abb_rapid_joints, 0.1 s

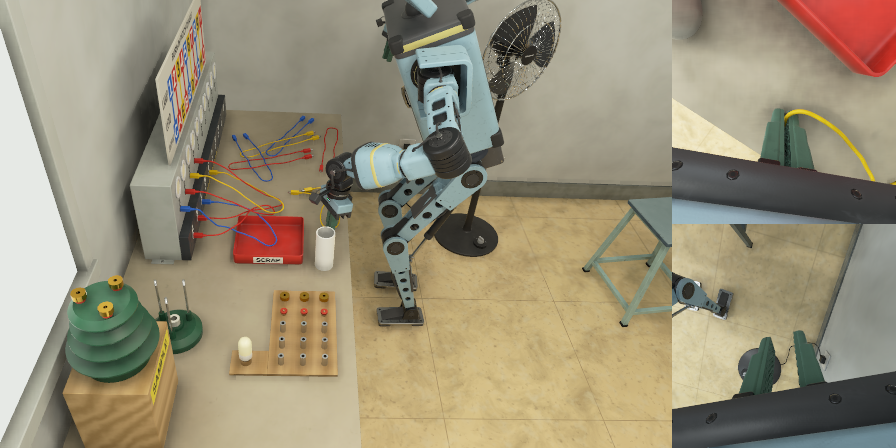R joints 99 145 -104 128 98 -55 -53, 108 -552 102, 22 12 -97, 49 -87 0, 22. L joints 105 92 -111 122 65 -61 65, 338 471 17, 11 6 -99, 46 -89 -1, 2. Torso joints 426. Base. Camera 387 1773 1117, -4 -77 -64, -100 0 6
T_ROB_R: MoveAbsJ [99.0,145.1,-104.3,128.4,98.1,-54.5,-53.2], vmax, fine, tool0;
T_ROB_R: g_MoveTo 21.7;
T_ROB_L: MoveAbsJ [105.1,91.9,-111.2,121.8,65.5,-61.1,64.7], vmax, fine, tool0;
T_ROB_L: g_MoveTo 2.4;
Set_torso [425.7];
Set_base [0.0,0.0,0.0];

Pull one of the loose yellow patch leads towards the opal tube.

T_ROB_L: MoveAbsJ [105.0,92.1,-111.2,122.0,65.0,-60.6,65.4], vmax, fine, tool0;
T_ROB_L: g_MoveTo 42.4;
Set_base [0.1,0.1,0.0];
